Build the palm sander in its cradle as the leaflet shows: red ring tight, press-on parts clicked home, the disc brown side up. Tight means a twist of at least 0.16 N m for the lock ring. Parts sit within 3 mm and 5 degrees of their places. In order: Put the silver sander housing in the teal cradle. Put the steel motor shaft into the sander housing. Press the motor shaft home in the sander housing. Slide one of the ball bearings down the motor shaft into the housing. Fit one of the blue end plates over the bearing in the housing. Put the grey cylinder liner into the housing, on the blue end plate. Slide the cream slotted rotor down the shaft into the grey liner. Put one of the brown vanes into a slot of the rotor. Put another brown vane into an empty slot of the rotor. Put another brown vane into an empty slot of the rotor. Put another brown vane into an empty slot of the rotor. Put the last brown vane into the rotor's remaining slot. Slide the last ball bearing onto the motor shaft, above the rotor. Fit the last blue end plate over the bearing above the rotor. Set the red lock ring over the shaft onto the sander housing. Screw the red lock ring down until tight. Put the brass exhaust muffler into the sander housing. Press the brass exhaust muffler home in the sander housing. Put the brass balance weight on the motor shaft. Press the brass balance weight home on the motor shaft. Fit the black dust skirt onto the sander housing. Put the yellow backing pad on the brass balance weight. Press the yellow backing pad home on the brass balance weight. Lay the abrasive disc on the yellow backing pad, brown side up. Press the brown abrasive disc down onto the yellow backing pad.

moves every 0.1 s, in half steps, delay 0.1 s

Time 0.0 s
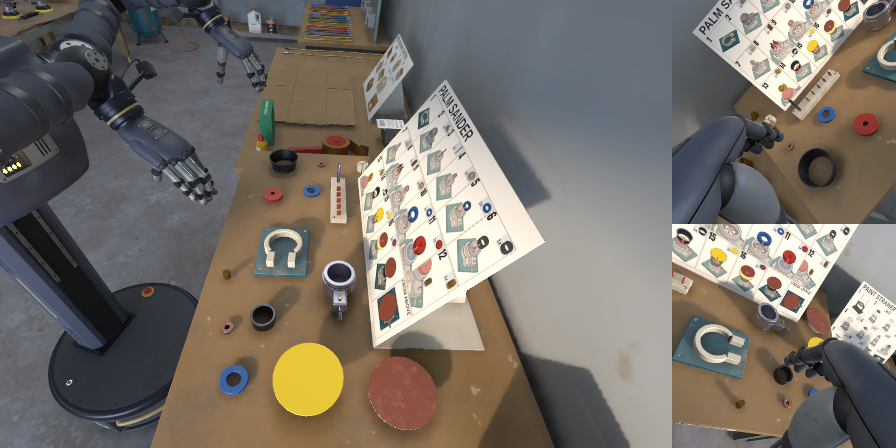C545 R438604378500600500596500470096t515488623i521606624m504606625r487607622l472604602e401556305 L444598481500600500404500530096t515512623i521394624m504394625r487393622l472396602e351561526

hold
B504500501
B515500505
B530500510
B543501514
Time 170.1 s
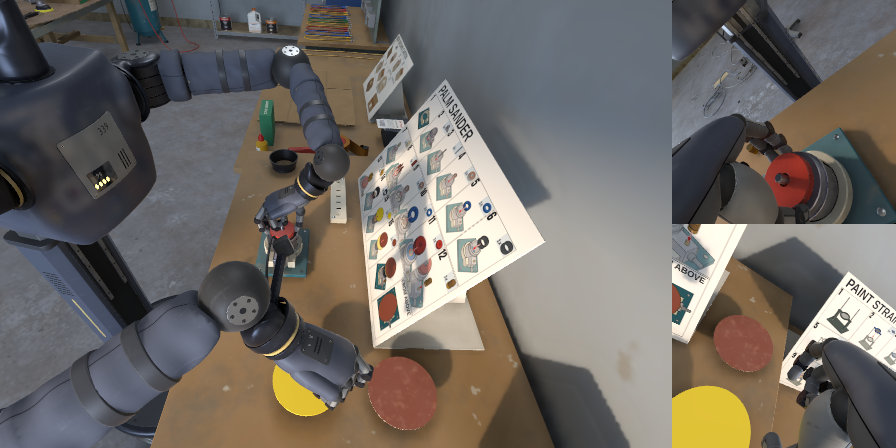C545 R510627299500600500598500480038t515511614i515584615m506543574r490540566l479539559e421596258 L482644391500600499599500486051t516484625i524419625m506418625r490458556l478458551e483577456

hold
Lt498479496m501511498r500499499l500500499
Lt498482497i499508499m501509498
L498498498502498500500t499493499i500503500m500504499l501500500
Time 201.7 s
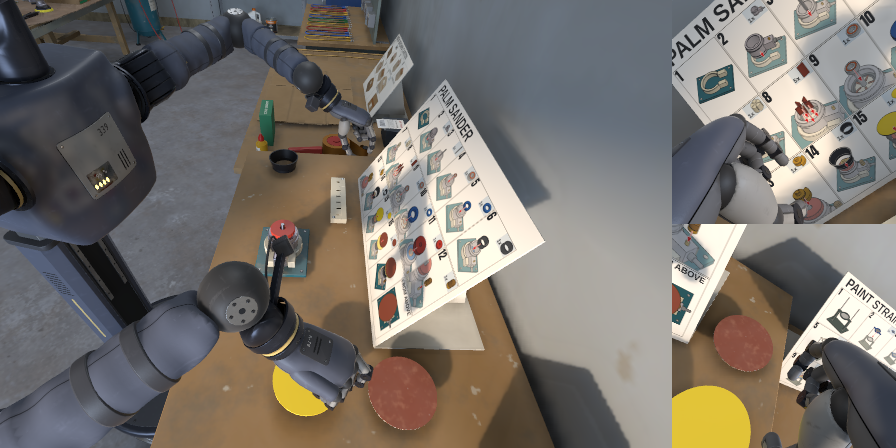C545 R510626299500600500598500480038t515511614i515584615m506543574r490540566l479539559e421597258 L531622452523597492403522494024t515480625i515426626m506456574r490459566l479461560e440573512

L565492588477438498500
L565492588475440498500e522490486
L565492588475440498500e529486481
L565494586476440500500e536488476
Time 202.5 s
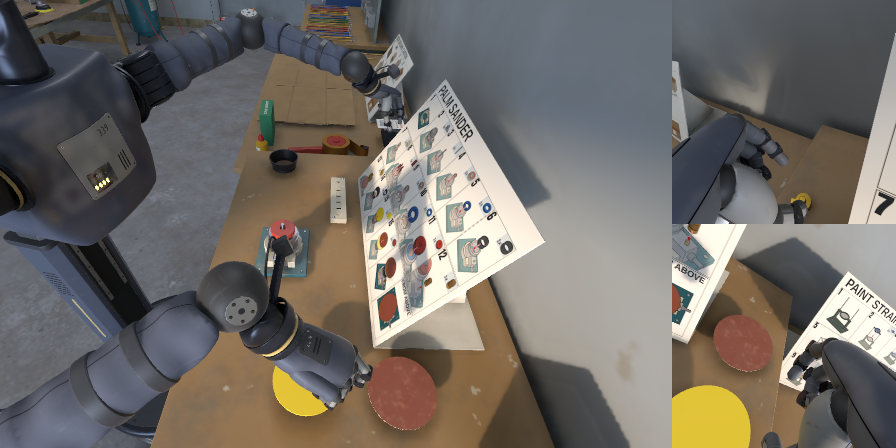C545 R510626299500600500598500480038t515511614i515584615m506543574r490540566l479539559e421597258 L559625489534592481446503416024t515480625i515426626m506456574r490459566l479461560e454572503

L511612514496490499500e525528482
L503598504
L498570498500500500500
L498546498
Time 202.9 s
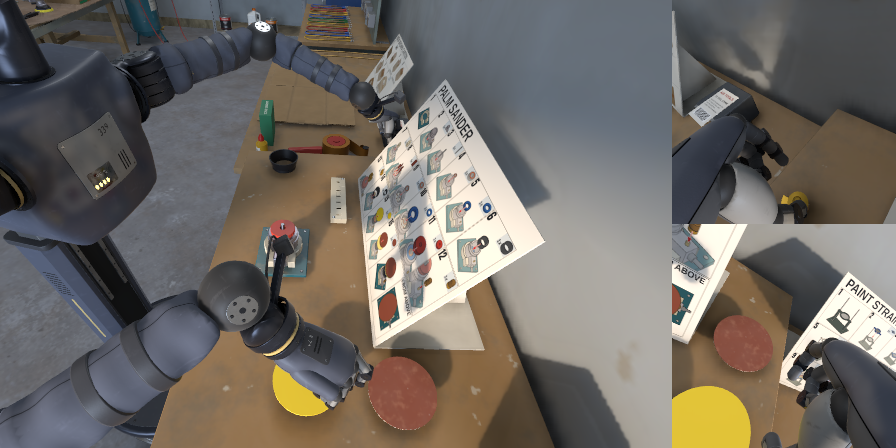C545 R510626299500600500598500480038t515511614i515584615m506543574r490540566l479539559e421597258 L562649492536591480452500412024t515480625i515426626m506456574r490459566l479461560e459578499

L500522498
hold
hold
hold
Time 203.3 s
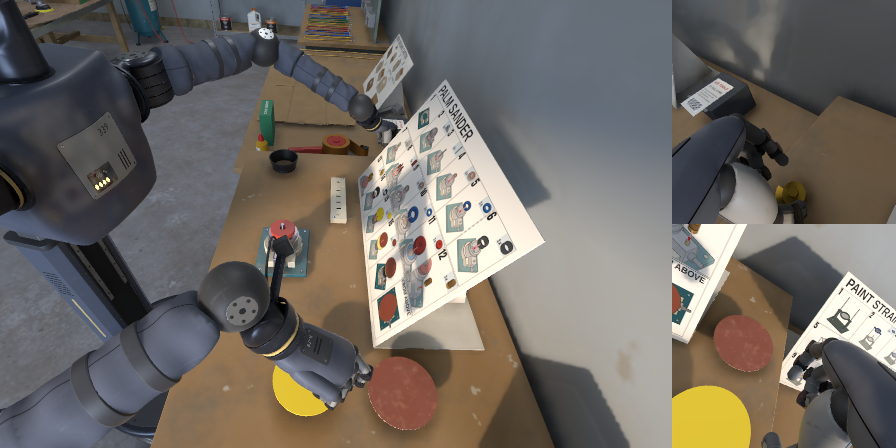C545 R510626299500600500598500480038t515511614i515584615m506543574r490540566l479539559e421597258 L562652492536591480452500412024t515480625i515426626m506456574r490459566l479461560e459579499

L498518500
L498538500500498500500
L498542498
L500534498
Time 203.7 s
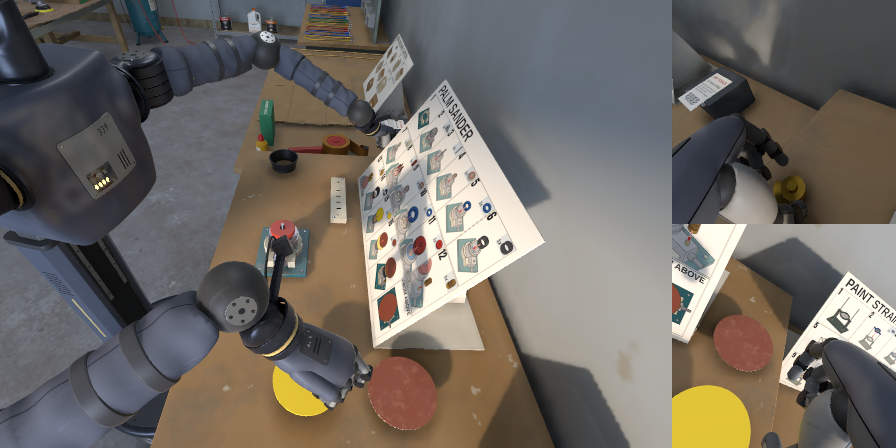C545 R510626299500600500598500480038t515511614i515584615m506543574r490540566l479539559e421597258 L561659492536591481452500412024t515480625i515426626m506456574r490459566l479461560e460582498

L500518500
hold
hold
hold
L500500500t500494500i500505500
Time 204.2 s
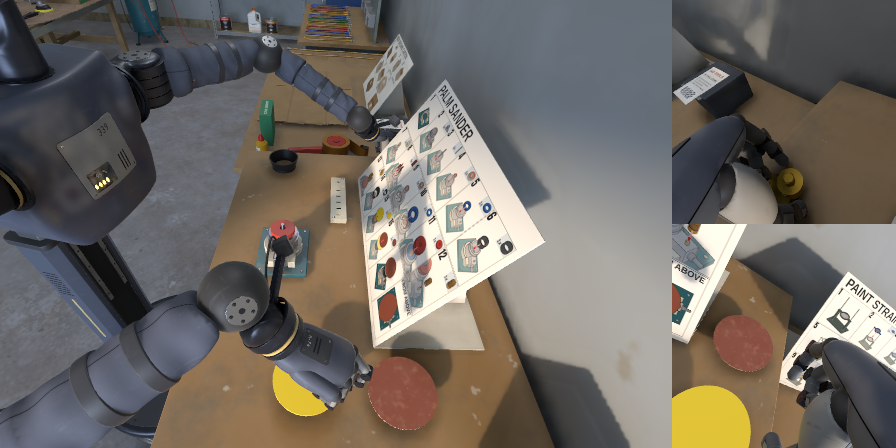C545 R510626299500600500598500480038t515511614i515584615m506543574r490540566l479539559e421597258 L561660492536591481453500412024t515480625i515426626m506456574r490459566l479461560e461583497

hold
Lt500494500i500505500
Lt500495500i500506500
Lt500495500i500505500
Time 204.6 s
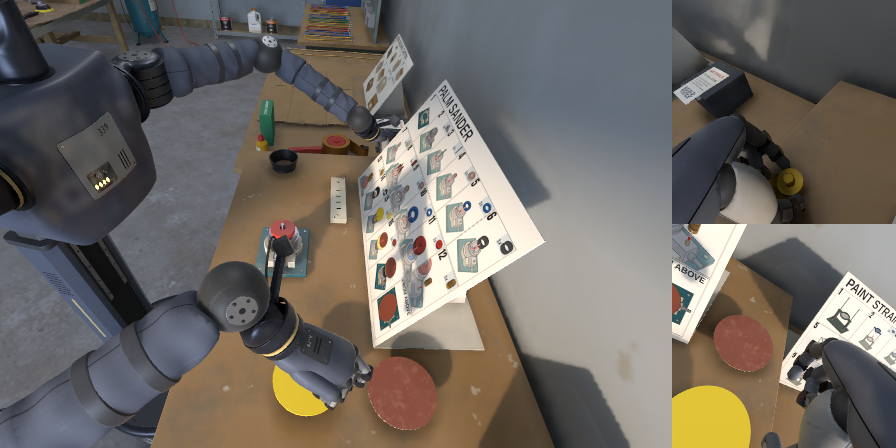C545 R510626299500600500598500480038t515511614i515584615m506543574r490540566l479539559e421597258 L561660492536591481453500412014t515474625i515433626m506456574r490459566l479461560e461583497

Lt500499500i500506500
Lt500497499i500504499
Lt501490497i501510497m500500498r500500498l500500498
Lt501483495i502515495m500500497r500500497
Lt502481495i503517495l501500497
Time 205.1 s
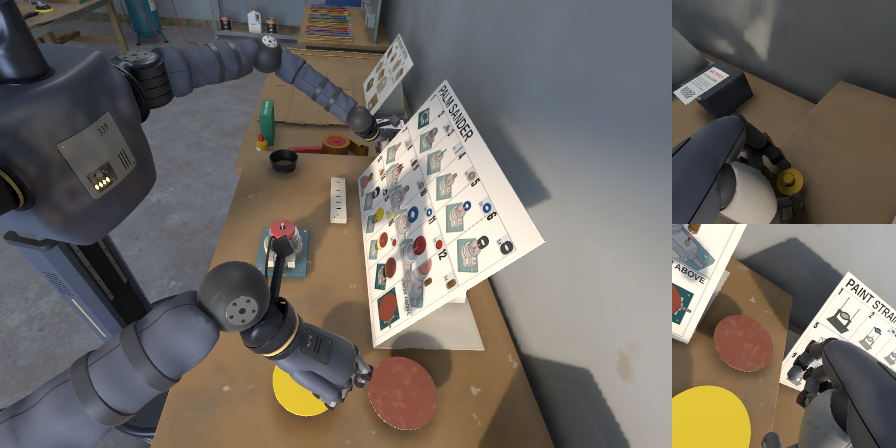C545 R510626299500600500598500480038t515511614i515584615m506543574r490540566l479539559e421597258 L561660492536591481453500412012t515472624i515435625m506456573r490459564l478461558e461583497

L500496500m500500497r500500497
L500482500m500500497r500500497l501499498
L500464500i502517494m500500497l501499498
Re500502500 L500440500m500500497r500500497l500500498e488472512
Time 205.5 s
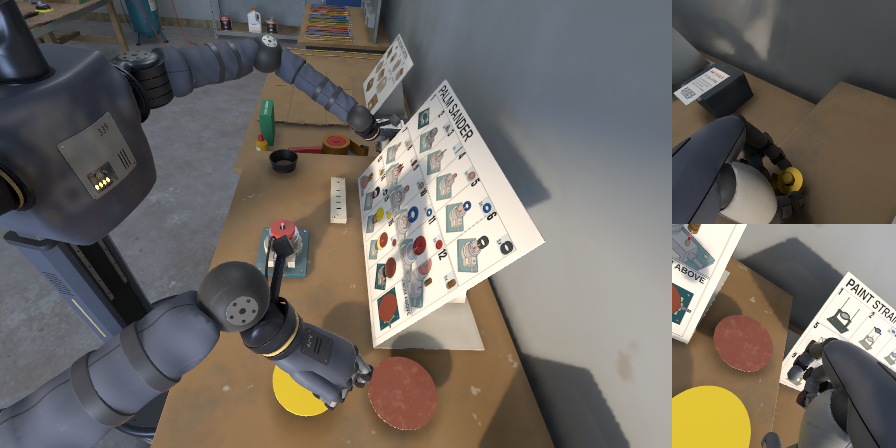C545 R510627299500600500598500480038t515511614i515584615m506543574r490540566l479539559e421597258 L561658492536591481452500412011t515471624i516435626m506456570r490459561l479460556e460582498

L498416498m500500497l500500498e482466515
L498394498500502500500e479464518
L495384493504508499500m500500497r500499497l500499498e475462518
L485392480512522498500
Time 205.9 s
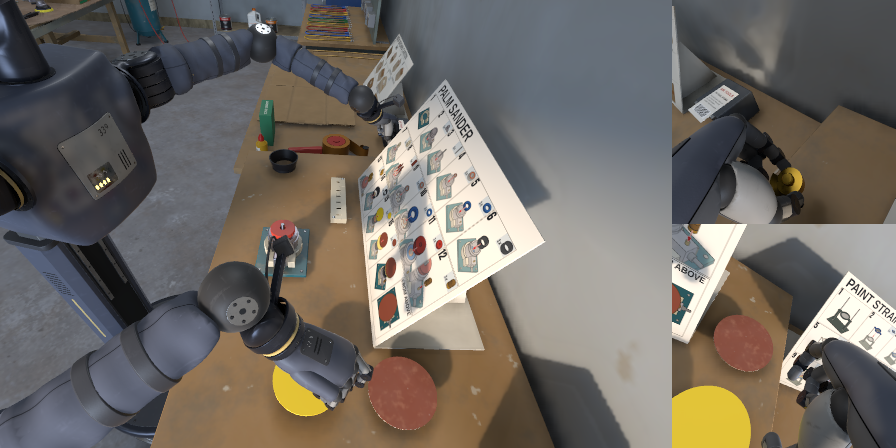C545 R510627299500600500598500480038t515511614i515584615m506543574r490540566l479539559e421597258 L561639492536591481452501413011t515472624i516435625m507456566r490460559l479460554e456574502

L472410464520538497500
L464446455526548496500i502517495m500499498r499499499l500499499
L464478451528554495500
L463498449528558495500
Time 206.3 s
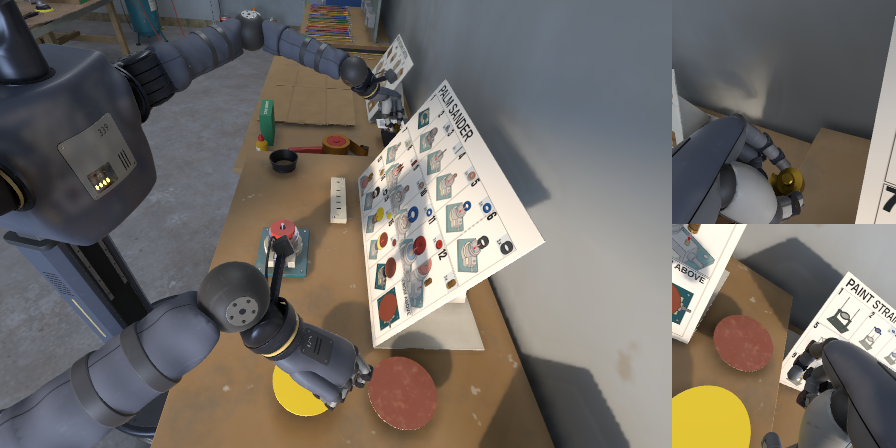C545 R510626299500600500598500480038t515511614i515584615m506543574r490540566l479539559e421597258 L555623484533593485429515432011t515472624i515435625m507455564r490458557l478459552e447572508

L461504450528558497500r500499499l500500499
L461504450528558497500e468502517
L461502448526558498500e472502515
L461502448526558500500
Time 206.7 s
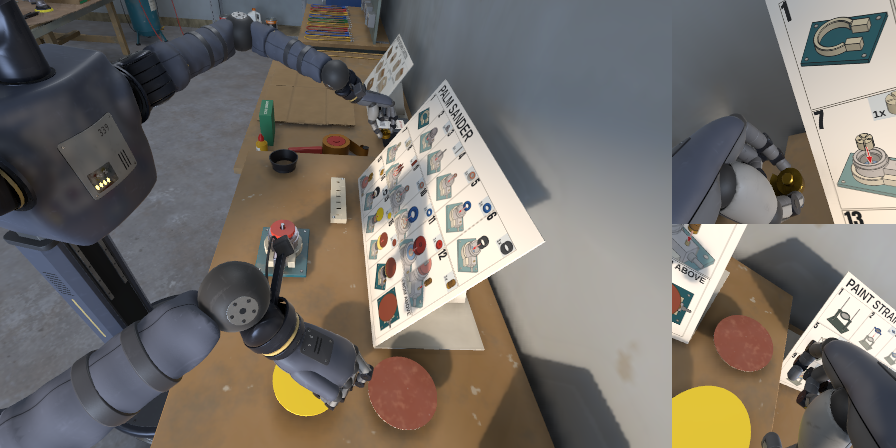C545 R510626299500600500598500480038t515511614i515584615m506543574r490540566l479539559e421597258 L546624472530595492406528478012t515472624i515435625m507455563r490457556l478458551e440574512

L459504450527558502500
L461504450525558502500
L461504450525558504500
L461502450525558504500
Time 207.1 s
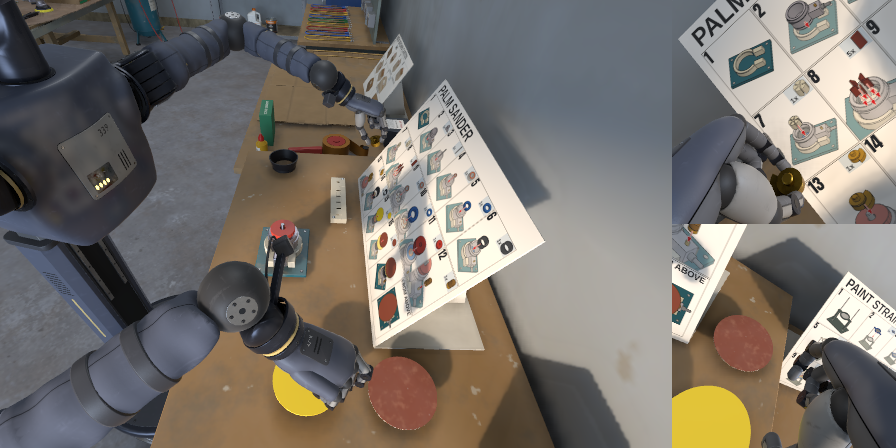C545 R510626299500600500598500480038t515511614i515584615m506543574r490540566l479539559e421597258 L538625462527596498406527519012t515472624i515435625m507455563r490457556l478458551e436575514

L461502448523560504500
L461502450523560506500
L461502450524560508500
L461504448524560508500
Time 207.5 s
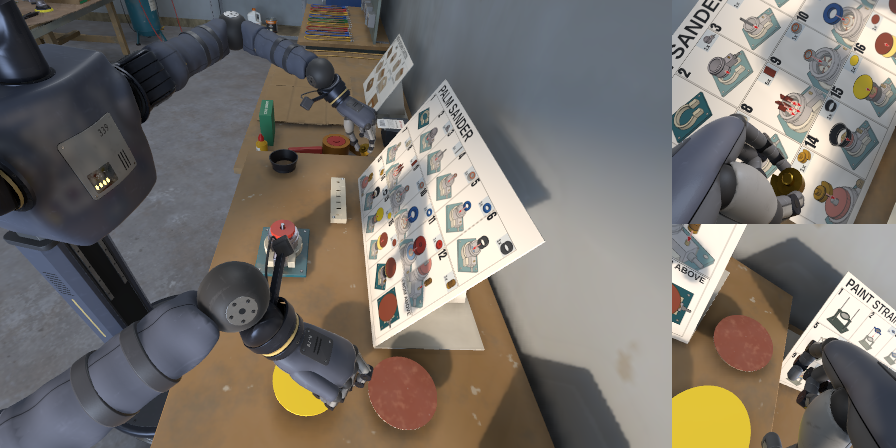C545 R510626299500600500598500480038t515511614i515584615m506543574r490540566l479539559e421597258 L528626450524597505427514566012t516472624i515435625m507455563r490457556l478458551e438574513

L461504448522560509500
L461504450522560511500t500483495
L461502450522560512500
L461502450520558513500
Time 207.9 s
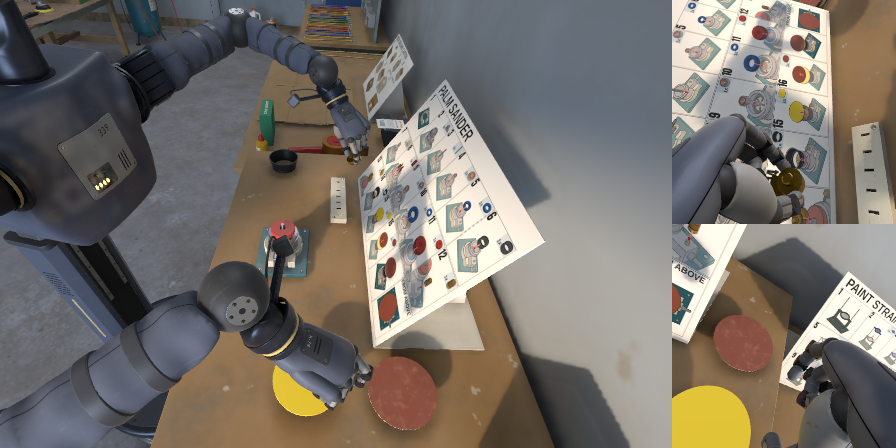C545 R510626299500600500598500480038t515511614i515584615m506543574r490540566l479539559e421597258 L521627441521597511457499590012t515472624i515435625m507455563r490457556l478458551e444570509

L461504450520558513500
L461504450521560515500
L463502447519560515500e553474453
L463504447519558517500e554472446
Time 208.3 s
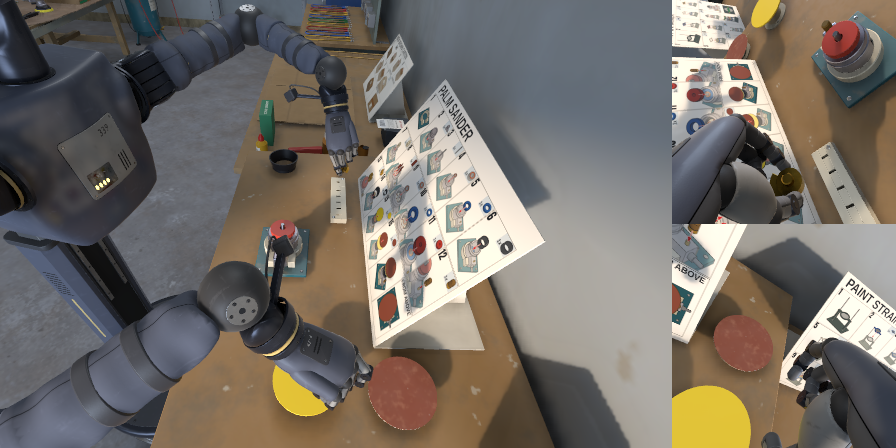C545 R510626299500600500598500480038t515511614i515584615m506543574r490540566l479539559e421597258 L511628428517597518507480598012t514472624i515435625m507455563r490457556l478458551e455566500

L461502450519558517500
L461504450517558517500
L461504450517558519500
L461504450517558519500e554488422
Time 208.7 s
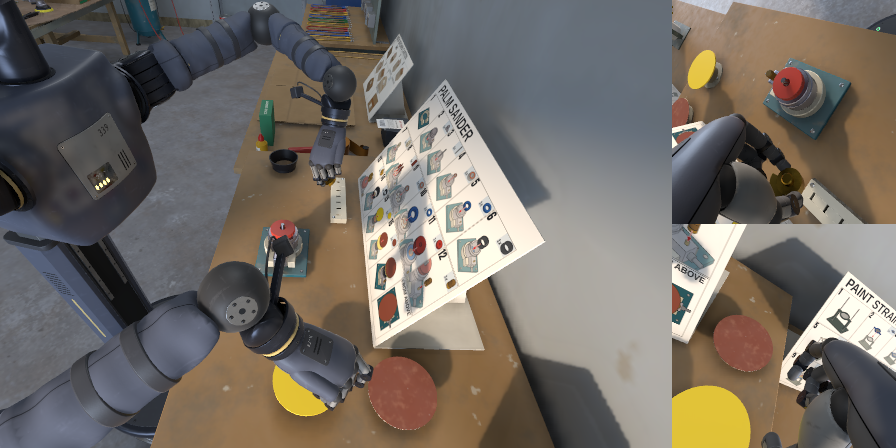C545 R510626299500600500598500480038t515511614i515584615m506543574r490540566l479539559e421597258 L504628419514596524546472585012t514472624i515435625m507455563r490457556l478458551e467563487

L461504448516558522500e549488417
L461504448516556522500
L461504450516556522500
L461502450516556524500
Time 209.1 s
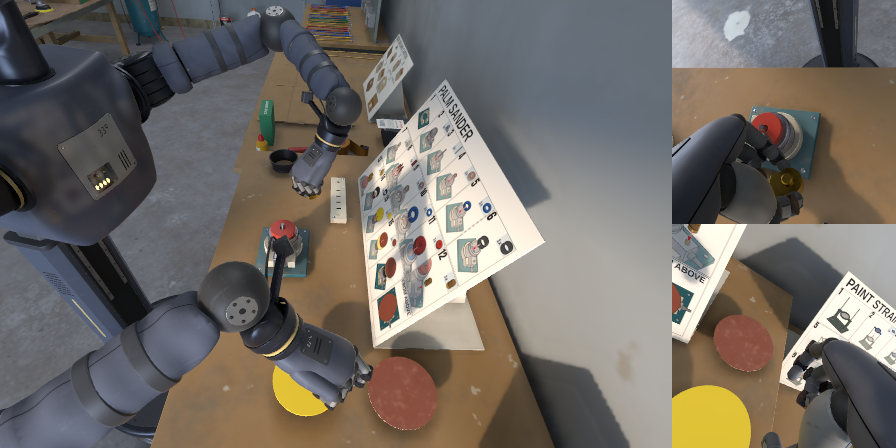C545 R510627299500600500598500480038t515511614i515584615m506543574r490540566l479539559e421597258 L494629407511595531584475548012t514472624i515435625m507455563r490457556l478458551e477562468

L461504450514556526500e532506401
L461504450514556526500e524500399
L462504452514554524500e517504398
L466506455512548522500e512514411
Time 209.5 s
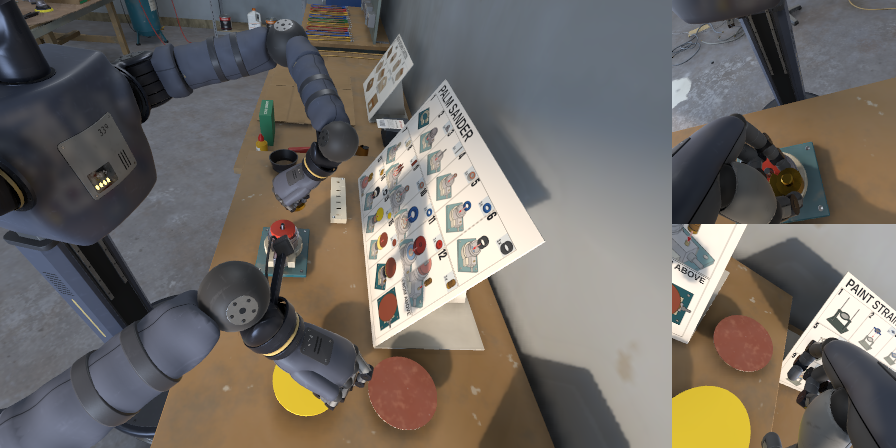C545 R510626299500600500598500480038t515511614i515584615m506543574r490540566l479539559e421597258 L487630397507593537599488512012t514472624i515435625m507455563r490457556l478458551e483563447

L472510464510540521500e508520424
L484520478504524513500e504520453
L493528493501510506500
L498520500
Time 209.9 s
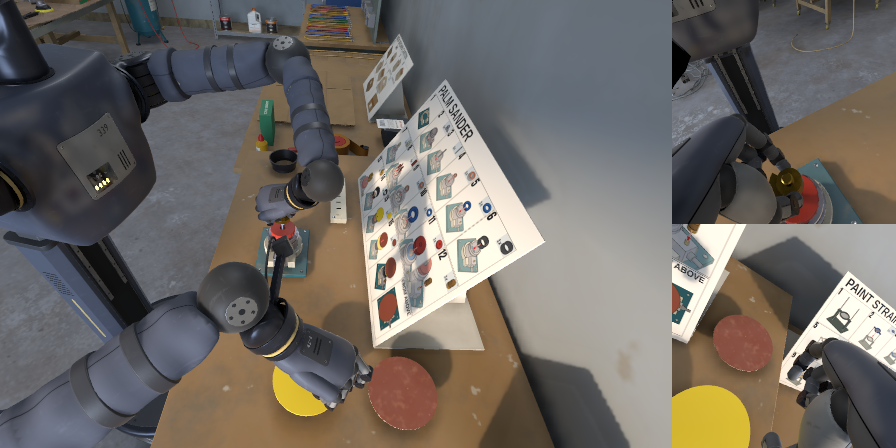C545 R510627299500600500598500480038t515511614i515584615m506543574r490540566l479539559e421597258 L482633391505591540599500487012t514472624i515435625m507455563r490457556l478458551e484567436

hold
hold
hold
L500500500498500498500t503483495
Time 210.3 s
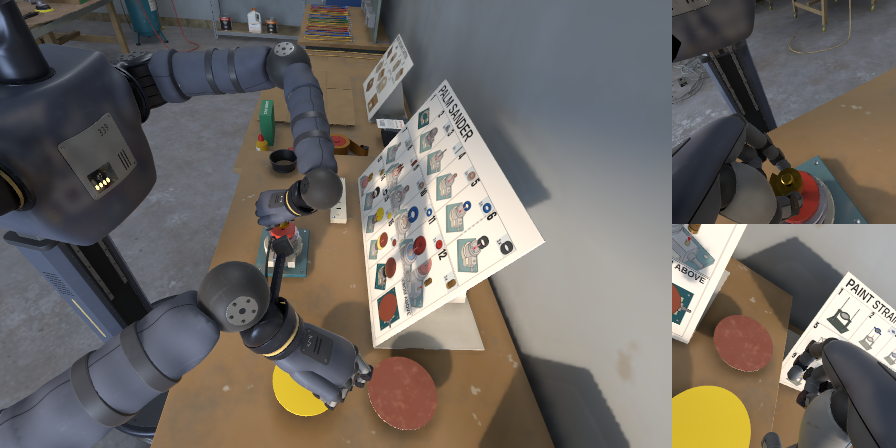C545 R510626299500600500598500480038t515511614i515584615m506543574r490540566l479539559e421597258 L482635391505592540599500486012t514472624i515435625m507455563r490457556l478458551e484568435

L500502500493500497500
L500502502492498499500
L500502502492498499500
L500502500494500499500
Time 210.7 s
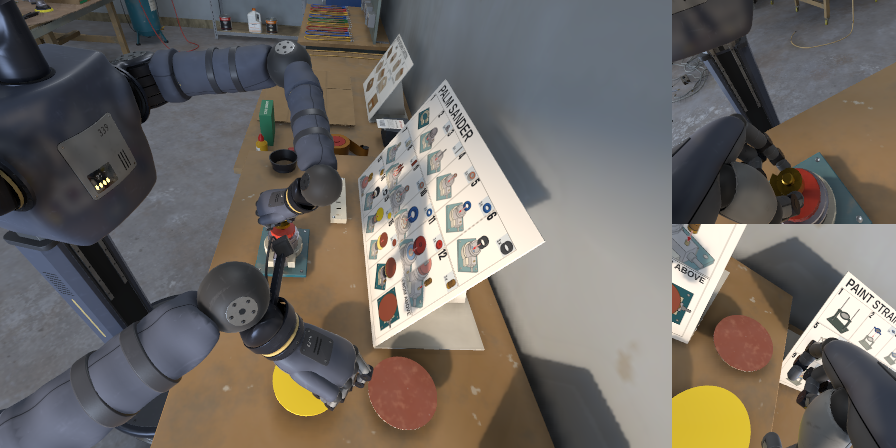C545 R510626299500600500598500480038t515511614i515584615m506543574r490540566l479539559e421597258 L482636391506593535599499487012t515472624i515435625m507455563r490457556l478458551e484568438

L500502500494500499500
L500506500
L500510502
L500512502
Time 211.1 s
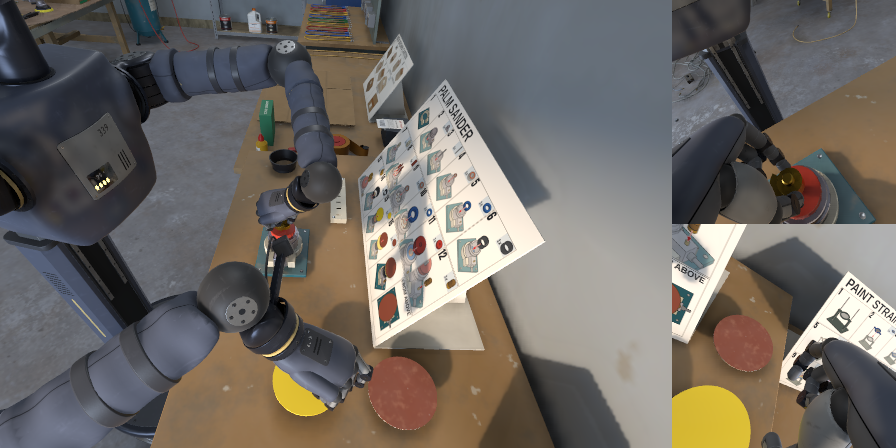C545 R510626299500600500598500480038t515511614i515584615m506543574r490540566l479539559e421597258 L482638391506594533599498487012t515472624i515435625m507455563r490457556l478458551e484569440

L500510500
L498510500
L498510500
hold
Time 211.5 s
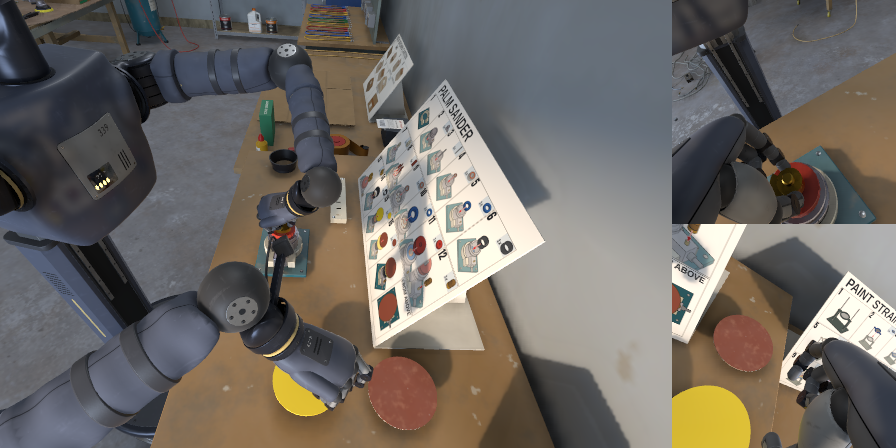C545 R510626299500600500598500480038t515511614i515584615m506543574r490540566l479539559e421597258 L482640391506594533599498487012t515472624i515435625m507455563r490457556l478458551e484570439

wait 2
L500500500t500491498i501509498
Lt500499500i500501500
Lt500502500i500499500
Lt500503500i500497500
Lt500504500i500496500
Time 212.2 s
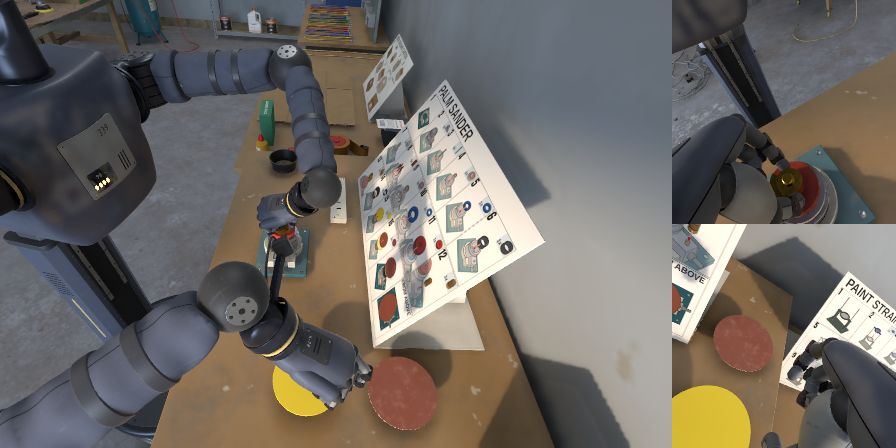C545 R510626299500600500598500480038t515511614i515584615m506543574r490540566l479539559e421597258 L482640391506594533599498487015t515474625i515433626m507455563r490457556l478458551e484570439

Lt500506500i500494500m500500502r500501502l500501501
Lt500504500i500496500m500501507r500503503l501503503
Lm500502507r500502506l501502505
Lm500501508r500501504
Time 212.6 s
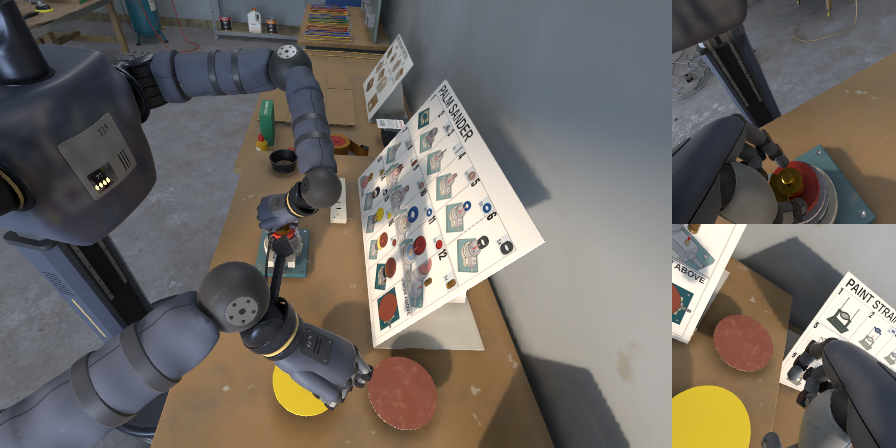C545 R510626299500600500598500480038t515511614i515584615m506543574r490540566l479539559e421597258 L482640391506594533599498487022t515479625i515428626m507456569r490460559l478461554e484570439

Lr500500503
L500492500m500500502r500500502l500499503
L500476500m500500502r500500502e496480503
L494468501494500501500r500500502l500500503
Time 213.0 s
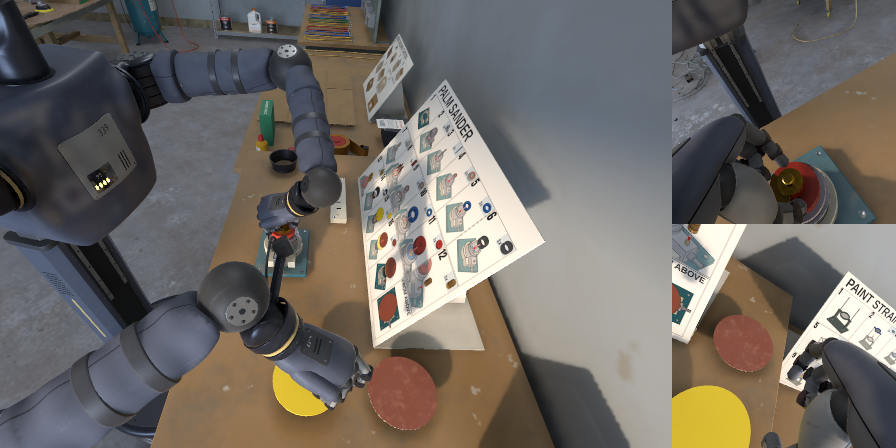C545 R510627299500600500598500480038t515511614i515584615m506543574r490540566l479539559e421597258 L482638391506594533599498487022t515479625i515427626m507457573r490460563l478460557e484569439

L487470504486500502500r500500502
L479480508478500504500r500500502
L473492511469500507500r500500502
L473502511469500507500
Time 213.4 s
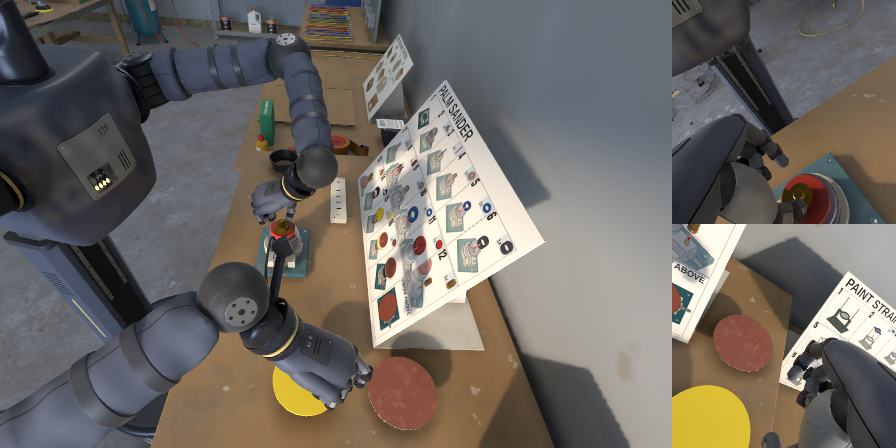C545 R510626299500600500598500480038t515511614i515584615m506543574r490540566l479539559e421597258 L478634392504598517599499487022t515479625i515427626m507457574r490460565l478461559e483567449

L481506507477500506500
L488510502488500504500
L496512499e499502506
L500514498
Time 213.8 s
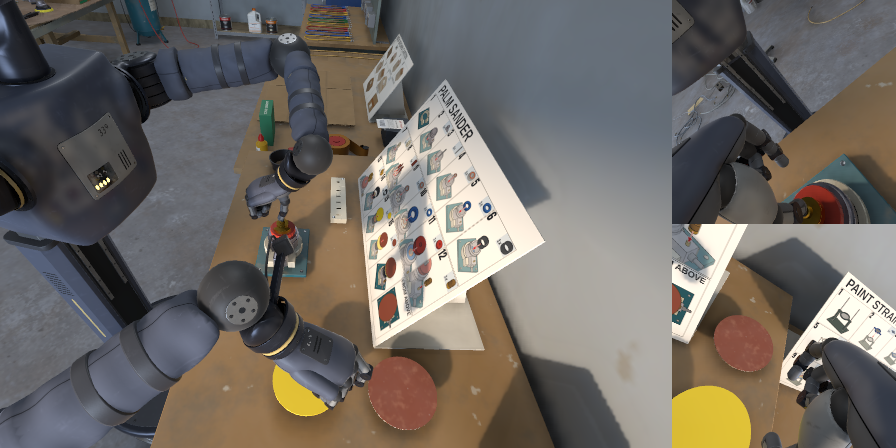C545 R510626299500600500598500480038t515511614i515584615m506543574r490540566l479539559e421597258 L475635392501600506599500488022t516479624i515427626m507457574r490460566l478461559e482569456

L500518500500500500500
L500522502t499500500
L501526504
L500528502t498499500
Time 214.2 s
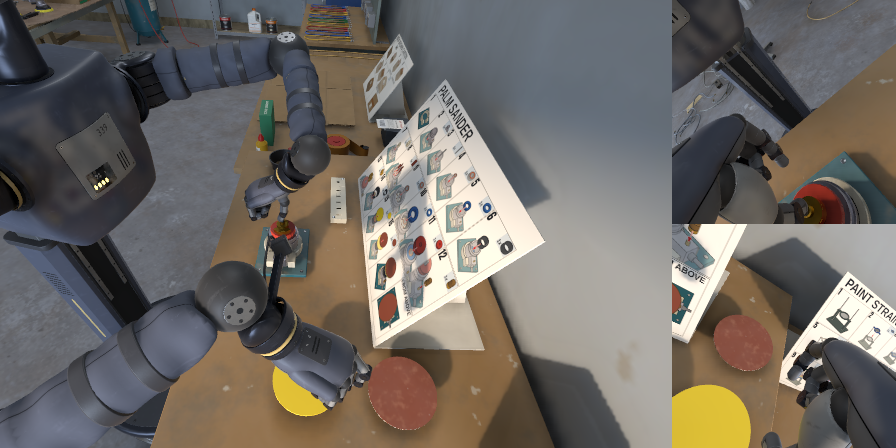C545 R509626299500600500598500480038t515511614i515584615m506543574r490540566l479539559e421597258 L475636392503600506599498488022t516479624i515427626m507457574r490460566l478461559e482569456

hold
L503516504
L503500504
L502482502t498498501
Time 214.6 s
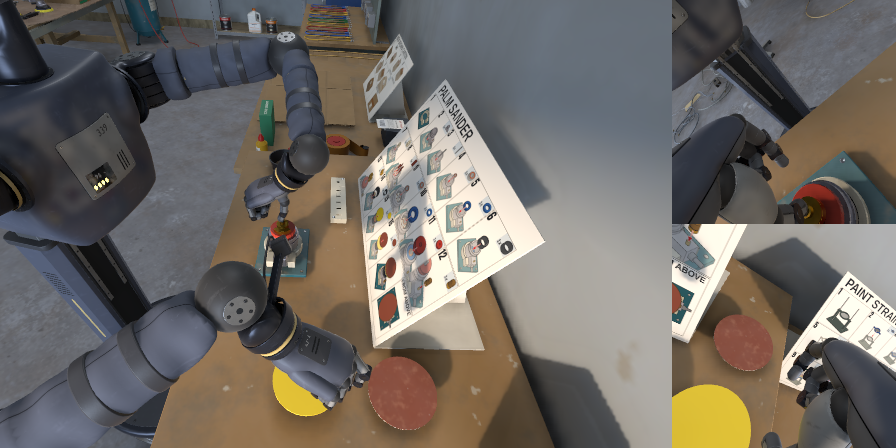C545 R510627299500600500598500480038t515511614i515584615m506543574r490540566l479539559e421597258 L475636392503600506599498488022t515479624i515427626m507457574r490460566l478461559e482569456

L500468500e498482498
L498468500t501500500
L498484500
hold
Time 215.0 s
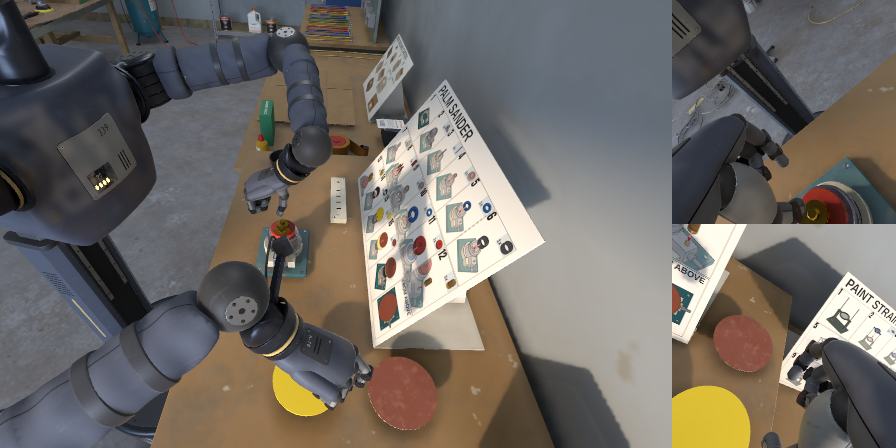C545 R510626299500600500598500480038t515511614i515584615m506543574r490540566l479539559e421597258 L475630392501600506599499488021t515478624i515427626m507457574r490460566l478461559e482567456

hold
hold
Lt500501500i500499500m499500501
Lt500508501i501490501m499499511
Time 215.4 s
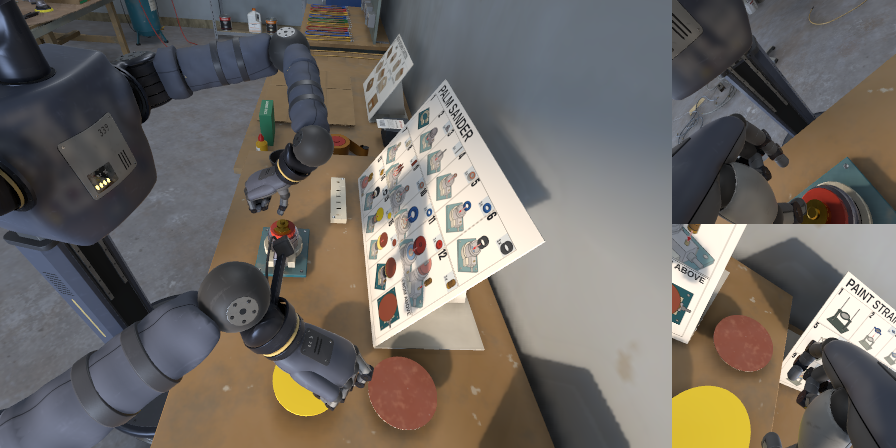C545 R510626299500600500598500480038t515511614i515584615m506543574r490540566l479539559e421597258 L475630392501600506599500488022t515479624i515427626m506457575r490460566l478461559e482567456

Lt500520501i503479501m498490531
Lt500528500i507473500m499463547
Lt500526498m500441539
Li506487497m502452519
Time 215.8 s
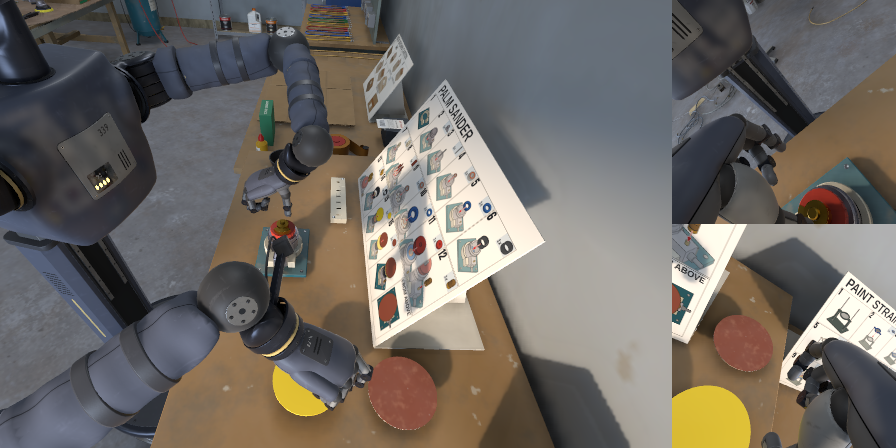C545 R510626299500600500598500480038t515511614i515584615m506543574r490540566l479539559e421597258 L475630392501600506599500488077t515505625i521401626m504425622r490460566l478461559e482567456

Lm502469503
hold
Lm500494500
hold
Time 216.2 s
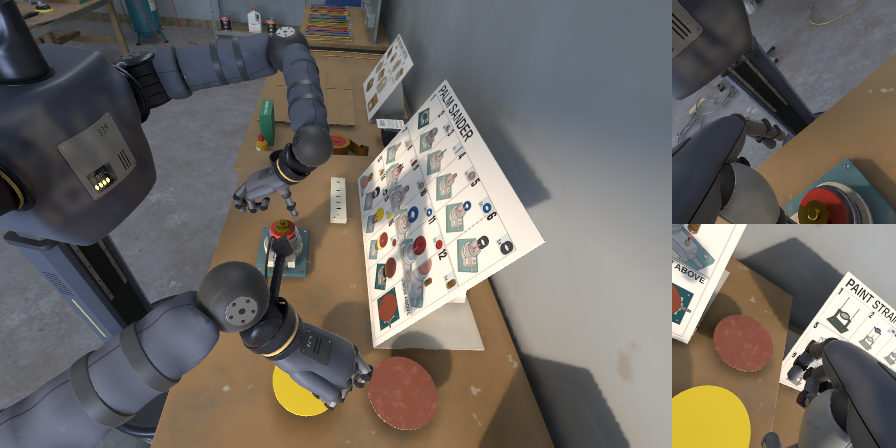C545 R510626299500600500598500480038t515511614i515584615m506543574r490540566l479539559e421597258 L475630392501600506599500488096t515512623i524395624m506394626r490460566l478461559e482567456

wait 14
L498482502500498500500
L500466510500494500500
L499472543498480498500
L497490578498462498500e464494603
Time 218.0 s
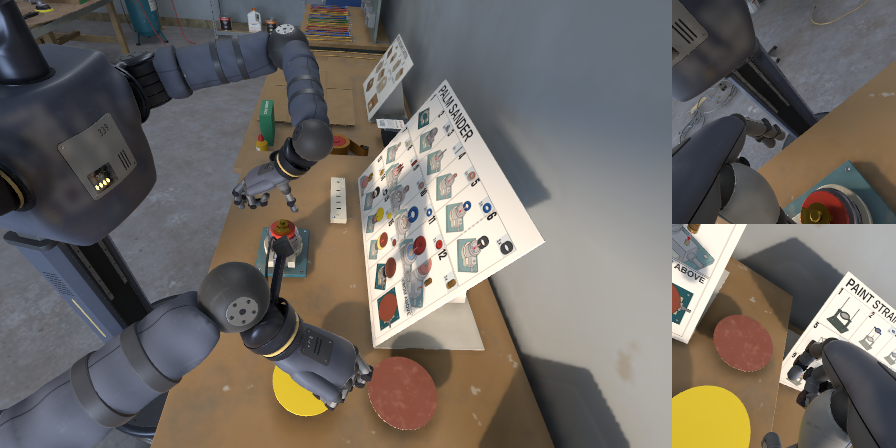C545 R510627299500600500598500480038t515511614i515584615m506543574r490540566l479539559e421597258 L475626394501600506600499491096t515512623i524395624m506394626r490460566l478461559e480565462

L496508608498446498500e440502640
L494522623498438498500e420518651
L493526627498436498500e399528649
L495528627497436496500e381536637
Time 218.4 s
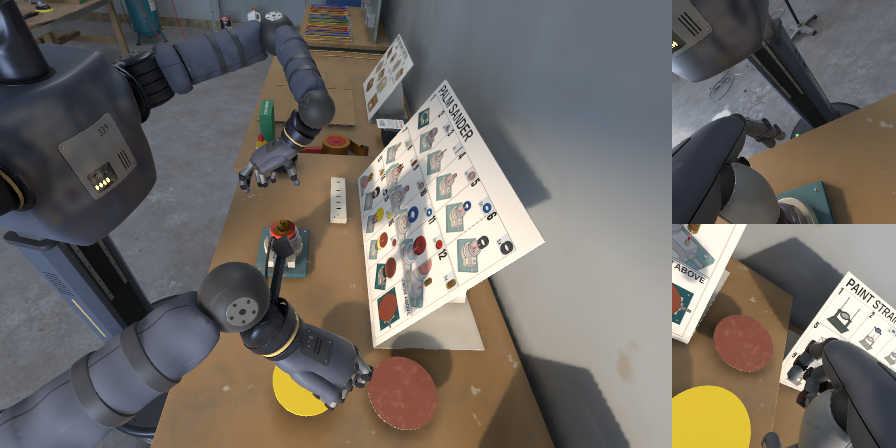C545 R510626299500600500598500480038t515511614i515584615m506543574r490540566l479539559e421597258 L474628417501600505595498532096t515512623i524395624m506394626r490460566l478461559e463568493

L495528627498436498500e368544621
L493528627498436498500
L493528629498436498500
L495528629498436500500
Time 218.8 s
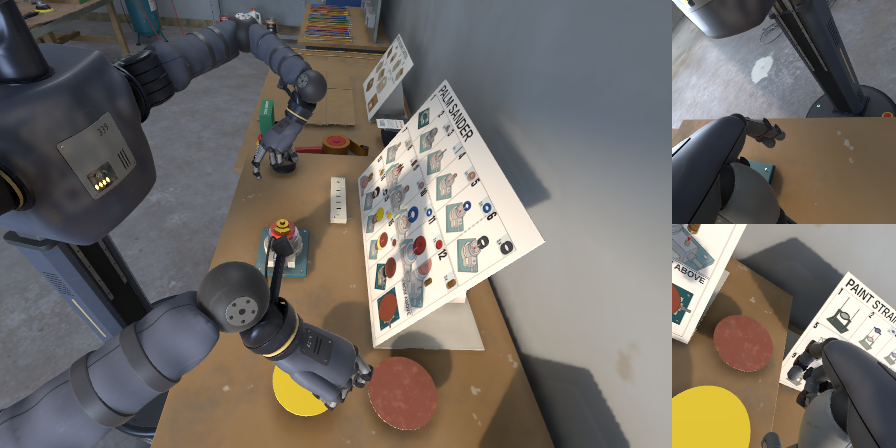C545 R510626299500600500598500480038t515511614i515584615m506543574r490540566l479539559e421597258 L473635445501600502569498573096t515512623i524395624m506394626r490460566l478461559e433578515

L495528627498436500500
L496528622498438500500e374544523
L496528610500444500500e398536511
L497530590500456500500e427528502
